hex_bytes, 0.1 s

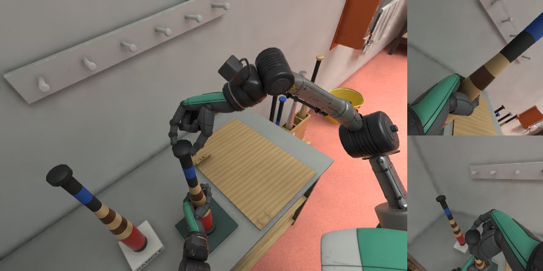R -81 346 286, -46 73 -50, -74 -1 68, 18, tips 10 23 124, 21 69 125, 7 44 66, -10 40 59, -21 40 53. L -52 619 318, 62 11 77, 78 2 -63, 0, tips 18 -52 118, 22 -61 122, 5 -42 108, -12 -88 122, -39 -108 100. Base. Camera 839, -9 75 66, 99 11 0

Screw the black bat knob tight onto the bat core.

800800800800800800F66800800800800800800800800800800800800800800800800800800800800800FFF800800800800800800800800800800800800800800800800800800
